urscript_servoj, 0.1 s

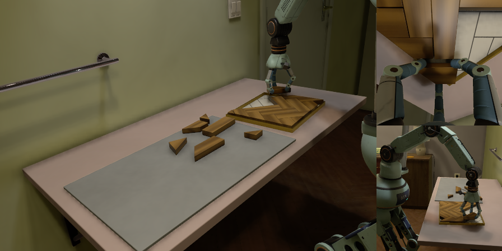R joints 3 48 82 1 42 -45, 563 -29 56, 0 0 -100, 75 66 0, 58, tips 0 -38 146, 31 16 146, -34 19 147. Torso joints 268. Base. Camera -490 783 478, 86 -32 -40, -38 -92 -9
servoj([0.0496, 0.8371, 1.4302, 0.0144, 0.7293, -0.7822])
rq_move(151)
set_thumb([0.000, -0.038, 0.146])
set_index([0.031, 0.016, 0.146])
set_middle([-0.034, 0.019, 0.147])
set_torso([0.268])
set_base([0.000, 0.000, 0.0000])

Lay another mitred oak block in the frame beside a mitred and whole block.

servoj([0.0514, 0.8512, 1.4252, 0.0273, 0.7234, -0.7850])
rq_move(177)
set_thumb([0.000, -0.033, 0.145])
set_index([0.023, 0.013, 0.144])
set_middle([-0.022, 0.013, 0.144])
